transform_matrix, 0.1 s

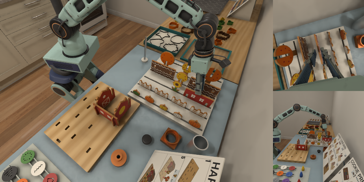R 722 -147 111, 26 -11 -96, -38 -93 0, 22. Base. Camera 518 -594 609, -12 60 -79, 98 21 0
matrix: 0.890 -0.377 0.257 0.722 -0.361 -0.926 -0.107 -0.147 0.278 0.003 -0.961 0.111; gripper: 0.022
base: 0.000 0.000 0.000

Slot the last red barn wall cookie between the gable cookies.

matrix: 0.889 -0.377 0.259 0.727 -0.364 -0.926 -0.099 -0.149 0.277 -0.006 -0.961 0.094
